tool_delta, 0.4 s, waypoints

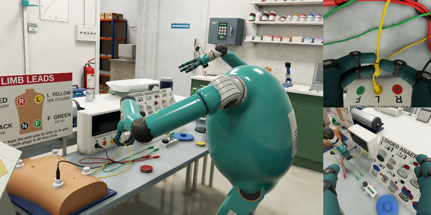R 137 140 1671, -85 50 -14, -16 0 99, 126, tips 0 -75 146, 12 74 147, -12 74 147. L -152 504 1386, -7 97 22, -80 8 -59, 4, tips 0 12 130, 12 -9 130, -12 -10 132. Base. Camera 558, 1 21 98, 100 -6 0

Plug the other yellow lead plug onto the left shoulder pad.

R500500500 L498548438465512541496t500489493i500507496m500511494 B500500500
